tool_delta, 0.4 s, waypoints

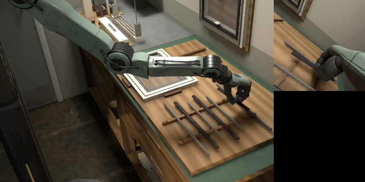R 334 876 1134, 9 100 2, 90 -8 42, 11, tips 19 40 149, 30 71 150, 8 71 150, -14 52 68. Base. Camera 979, -6 57 82, 100 10 0

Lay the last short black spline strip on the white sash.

R593462484504501445489t501514496i499493498m500494497r500500500 B500500500
